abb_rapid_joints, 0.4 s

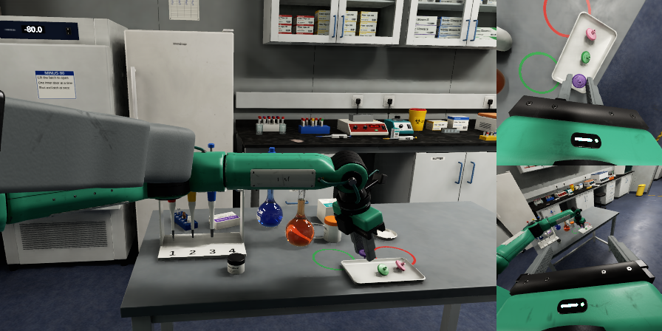R joints 75 37 -22 136 -102 78 34, 437 -81 441, 54 81 -24, 83 -55 1, 110. L joints 86 40 -82 47 -106 74 29, 827 498 69, 31 13 -94, 36 -93 -1, 27. Torso joints 519. Base. Camera 510 -250 473, 6 96 -26, 100 -6 2
T_ROB_R: MoveAbsJ [74.9,36.5,-22.3,135.9,-102.2,77.5,33.8], vmax, fine, tool0;
T_ROB_R: g_MoveTo 110.0;
T_ROB_L: MoveAbsJ [85.8,40.2,-81.8,47.1,-106.0,74.3,28.7], vmax, fine, tool0;
T_ROB_L: g_MoveTo 27.1;
Set_torso [519.0];
Set_base [0.0,0.0,0.0];

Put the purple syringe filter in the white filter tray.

T_ROB_L: MoveAbsJ [84.2,39.7,-81.8,45.6,-106.2,72.2,28.7], vmax, fine, tool0;
T_ROB_L: g_MoveTo 23.2;
Set_base [0.0,-0.3,0.0];
